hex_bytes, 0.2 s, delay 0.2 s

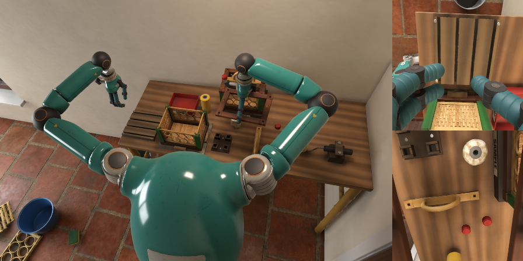R 94 889 743, 1 100 0, 34 -1 94, 126, tips 0 -87 138, 12 87 138, -12 87 138. L -456 878 825, 0 100 0, 27 0 96, 27, tips 0 23 145, 12 -21 147, -12 -21 146. Base. Camera 1106, -10 81 58, 99 13 0

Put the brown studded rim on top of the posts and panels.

A5E7648258048027DE000800800800800800800800800800800800800800800800CA0800800800800800800800800800800800800
